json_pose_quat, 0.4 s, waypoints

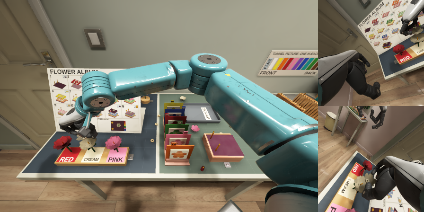R 522 81 127, 5 5 -100, 60 80 7, 18, tips 17 23 106, 17 68 107, 6 44 68. L 506 321 202, 0 0 -100, -97 23 0, 38, tips 15 -11 114, 15 -83 115, 6 -43 74. Base. Head -28 40. Camera 191 -40 460, 68 -36 -64, -47 -88 0
{"right": {"position": [0.522, 0.081, 0.127], "rotation": [0.014, 0.317, 0.948, 0.034], "gripper": 0.018, "thumb": [0.017, 0.023, 0.106], "index": [0.017, 0.068, 0.107], "middle": [0.006, 0.044, 0.068]}, "left": {"position": [0.506, 0.321, 0.202], "rotation": [0.000, -0.622, 0.783, 0.000], "gripper": 0.038, "thumb": [0.015, -0.011, 0.114], "index": [0.015, -0.083, 0.115], "middle": [0.006, -0.043, 0.074]}, "base": [0.000, 0.000, 0.000], "head": [-0.489, 0.698]}

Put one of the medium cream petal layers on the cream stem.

{"right": {"position": [0.522, 0.081, 0.118], "rotation": [0.004, 0.318, 0.947, 0.047], "gripper": 0.016, "thumb": [0.017, 0.024, 0.106], "index": [0.018, 0.067, 0.107], "middle": [0.006, 0.044, 0.069]}, "left": {"position": [0.506, 0.320, 0.202], "thumb": [0.015, -0.010, 0.114], "index": [0.015, -0.083, 0.116], "middle": [0.006, -0.044, 0.073]}}
